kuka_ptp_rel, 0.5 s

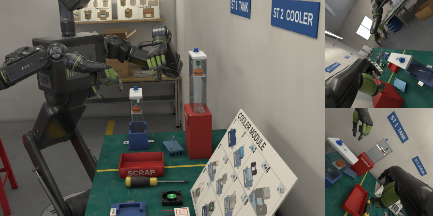R joints 75 57 -57 114 76 -54 0, 522 -149 1046, 41 14 -90, 54 76 36, 36, tips 15 11 124, 15 82 126, 7 43 74, -10 40 66, -21 39 60. L joints 59 42 -31 119 73 -76 -12, 483 112 1045, 41 -13 -90, -37 88 -29, 12, tips 15 -28 125, 15 -66 125, 6 -43 73, -10 -40 66, -22 -39 60. Torso joints 356. Base. Camera 1565 -891 1389, -69 65 -31, 69 72 -3

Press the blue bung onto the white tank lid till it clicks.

R: GRIP(36.6)
L: PTP_REL {A1 -4.25, A2 2.89, A3 3.74, A4 -3.42, A5 -4.20, A6 5.00, A7 4.89}
L: GRIP(11.5)
L: SET_middle({middle_x 0.8, middle_y -0.9, middle_z 0.9})
